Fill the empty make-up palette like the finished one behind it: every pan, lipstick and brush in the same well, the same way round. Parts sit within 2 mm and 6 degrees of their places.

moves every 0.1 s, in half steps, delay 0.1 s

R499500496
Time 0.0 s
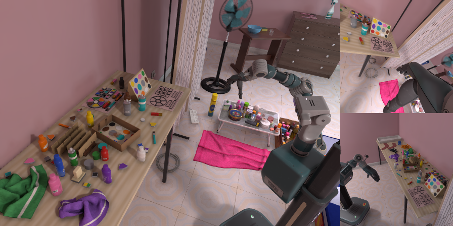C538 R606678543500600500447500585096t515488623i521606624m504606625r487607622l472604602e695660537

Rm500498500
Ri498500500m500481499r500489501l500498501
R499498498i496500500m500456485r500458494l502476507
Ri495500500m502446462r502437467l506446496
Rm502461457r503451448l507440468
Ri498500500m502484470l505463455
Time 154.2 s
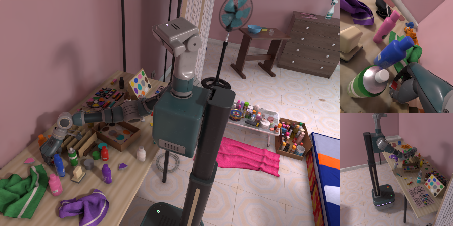C538 R378742453487599506454500411012t515528624i515567626m506543574r490540566l479539559e470690495

Rt500504500i500494500
Rt500503499i500496499
Rt501507498i501493498m500500497r500500498l500501498
Rr500500497l501500497
Rt501509498i501492498m501500497r500500497l501501497
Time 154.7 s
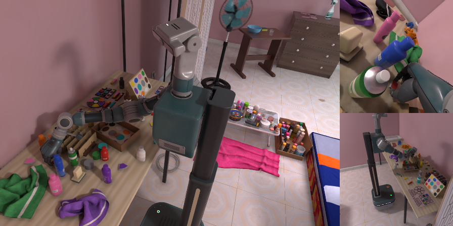C538 R378742453487599506454500411010t515530624i515564626m506544572r490540565l478539558e470690495

Rt500509498m500500497r500500497l501501498
Rm500500497r500500497l500500498
Rt500508498m500500497r500500497l500500498
R502496499
R502484499t501508498m500500497r500501498l500501498
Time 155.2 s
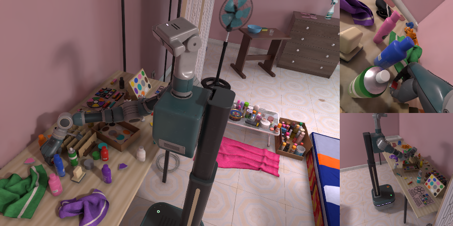C538 R378741452487599506454500411009t515530624i515565626m506544568r490540560l479540554e470690495

R502468499
R505446503500502500500
R509430509500506500500m500501499r499501499
R518414522500510500500
R524408534500516500500
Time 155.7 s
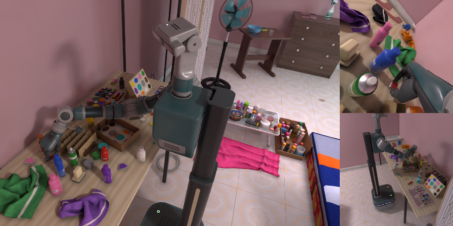C538 R379730454487599507452500412010t515530624i515565626m506544565r490541558l479541553e471689499

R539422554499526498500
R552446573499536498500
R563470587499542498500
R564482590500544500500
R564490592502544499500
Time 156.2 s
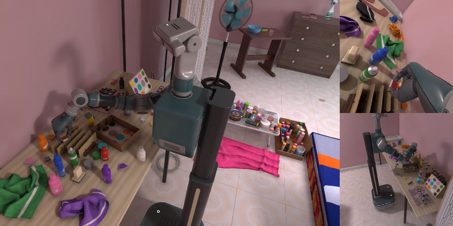C538 R391714471489599509430499429010t515530624i515565626m506545565r490541558l478541553e480691514

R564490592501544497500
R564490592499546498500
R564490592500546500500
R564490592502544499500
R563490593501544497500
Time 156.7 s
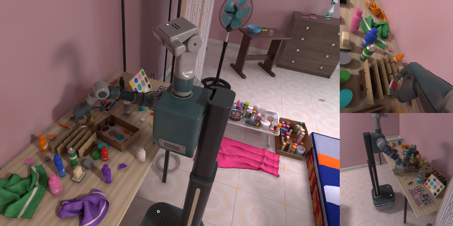C538 R407712496494599513408499462010t515530624i515565626m506545565r490541558l478541553e500695528

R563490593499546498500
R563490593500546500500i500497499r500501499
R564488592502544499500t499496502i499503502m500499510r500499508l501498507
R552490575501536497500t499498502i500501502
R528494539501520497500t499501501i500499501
